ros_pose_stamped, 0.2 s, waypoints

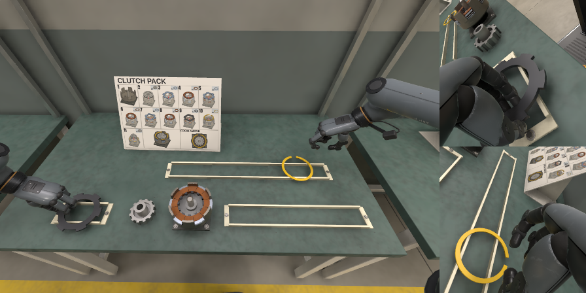R 547 -398 132, -1 1 -100, 30 95 0, 15, tips 17 24 108, 26 69 109, 6 44 75, -13 40 67. L 434 492 31, 1 0 -100, 9 100 0, 19, tips 17 -31 123, 25 -65 125, 6 -67 124, -13 -41 58. Base. Camera 130 -5 632, 67 -5 -74, -7 -100 0
right_pose: {position: {x: 0.5475, y: -0.3983, z: 0.1324}, orientation: {x: -0.154, y: -0.988, z: -0.002, w: 0.004}}
right_gripper: {position: 0.0153}
right_thumb: {thumb_x: 0.0174, thumb_y: 0.0244, thumb_z: 0.1076}
right_index: {index_x: 0.0259, index_y: 0.0686, index_z: 0.1093}
right_middle: {middle_x: 0.0056, middle_y: 0.0439, middle_z: 0.0751}
right_ring: {ring_x: -0.0131, ring_y: 0.0404, ring_z: 0.0666}
left_pose: {position: {x: 0.4340, y: 0.4921, z: 0.0309}, orientation: {x: 0.046, y: 0.999, z: 0.001, w: 0.004}}
left_gripper: {position: 0.0190}
left_thumb: {thumb_x: 0.0167, thumb_y: -0.0308, thumb_z: 0.1230}
left_index: {index_x: 0.0252, index_y: -0.0654, index_z: 0.1246}
left_middle: {middle_x: 0.0056, middle_y: -0.0672, middle_z: 0.1245}
left_ring: {ring_x: -0.0134, ring_y: -0.0410, ring_z: 0.0580}
base: {forward: 0.0000, left: 0.0000, turn_left: 0.000}

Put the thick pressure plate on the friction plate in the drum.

right_pose: {position: {x: 0.5472, y: -0.3987, z: 0.1326}, orientation: {x: -0.154, y: -0.988, z: -0.002, w: 0.004}}
right_gripper: {position: 0.0152}
right_thumb: {thumb_x: 0.0173, thumb_y: 0.0246, thumb_z: 0.1076}
right_index: {index_x: 0.0256, index_y: 0.0687, index_z: 0.1093}
right_middle: {middle_x: 0.0056, middle_y: 0.0439, middle_z: 0.0752}
right_ring: {ring_x: -0.0132, ring_y: 0.0404, ring_z: 0.0659}
left_pose: {position: {x: 0.4340, y: 0.4921, z: 0.0528}, orientation: {x: 0.045, y: 0.999, z: 0.001, w: 0.004}}
left_gripper: {position: 0.0036}
left_thumb: {thumb_x: 0.0192, thumb_y: -0.0539, thumb_z: 0.1145}
left_index: {index_x: 0.0242, index_y: -0.0504, index_z: 0.1202}
left_middle: {middle_x: 0.0056, middle_y: -0.0563, middle_z: 0.1204}
left_ring: {ring_x: -0.0133, ring_y: -0.0419, ring_z: 0.0568}
